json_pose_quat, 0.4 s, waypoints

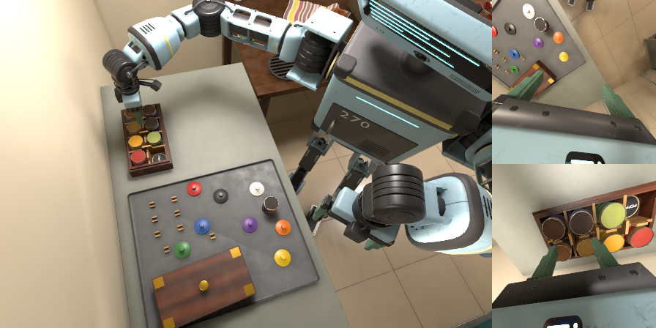R 375 -688 113, 0 0 -100, 67 74 0, 65. L 480 20 356, 0 -1 -100, 0 100 -1, 110. Base. Camera 739 -117 946, -42 -17 -89, -51 86 8
{"right": {"position": [0.375, -0.688, 0.113], "rotation": [0.002, 0.362, 0.932, -0.002], "gripper": 0.065}, "left": {"position": [0.480, 0.020, 0.356], "rotation": [0.001, -0.001, 1.000, -0.003], "gripper": 0.110}, "base": [0.000, 0.000, 0.000]}

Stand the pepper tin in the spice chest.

{"right": {"position": [0.382, -0.521, 0.116], "rotation": [0.000, 0.362, 0.932, -0.001], "gripper": 0.064}}
